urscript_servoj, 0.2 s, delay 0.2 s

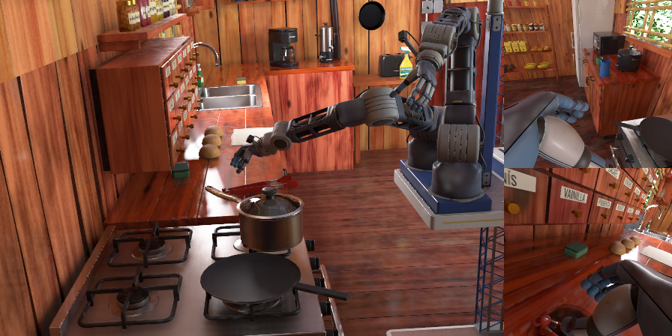R joints -53 68 -68 91 35 13 81, 870 -88 1001, 62 6 -78, 29 -94 16, 42, tips 13 12 104, 18 67 106, 3 67 105, -10 67 102. L joints 70 -30 11 127 14 27 52, 440 399 1303, 72 12 -68, 19 -98 3, 81, tips 13 10 103, 18 -89 104, 3 -89 105, -11 -90 102. Torso joints 562. Camera 798 1755 1588, 1 -95 -31, -100 1 -6
servoj([-0.9325, 1.1903, -1.1915, 1.5966, 0.6151, 0.2284, 1.4097]) # right
rq_move(123) # right
set_thumb([0.013, 0.012, 0.104]) # right
set_index([0.018, 0.067, 0.106]) # right
set_middle([0.003, 0.067, 0.105]) # right
set_ring([-0.010, 0.067, 0.102]) # right
servoj([1.2160, -0.5270, 0.1936, 2.2225, 0.2506, 0.4726, 0.9043]) # left
rq_move(0) # left
set_thumb([0.013, 0.010, 0.103]) # left
set_index([0.018, -0.089, 0.104]) # left
set_middle([0.003, -0.089, 0.105]) # left
set_ring([-0.011, -0.090, 0.102]) # left
set_torso([0.562])

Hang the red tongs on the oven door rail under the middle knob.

servoj([-0.9158, 1.2254, -1.1730, 1.5799, 0.6281, 0.2124, 1.4237]) # right
rq_move(122) # right
